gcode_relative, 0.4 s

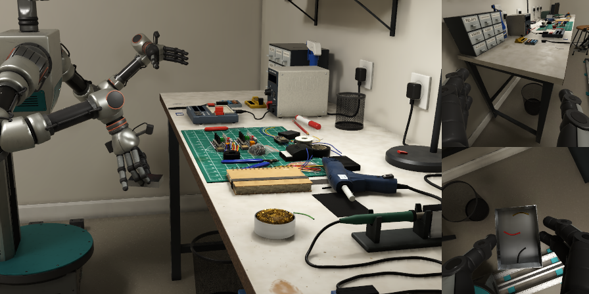R 400 -484 669, 42 -12 -90, -30 -95 -1, 59, tips 0 -36 145, 23 48 147, 0 41 147, -23 103 129. L 565 326 900, 49 -83 -27, -87 -46 -17, 126, tips 0 76 145, 23 -74 147, 0 -74 147, -23 -74 147. Base. Camera 336 -1964 1163, 18 95 -27, 98 -19 1

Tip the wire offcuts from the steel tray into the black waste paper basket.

T1 G91 G1 X14.3 Y42.8 Z-64.9 A4.9 B4.3 C-13.8 S44.4
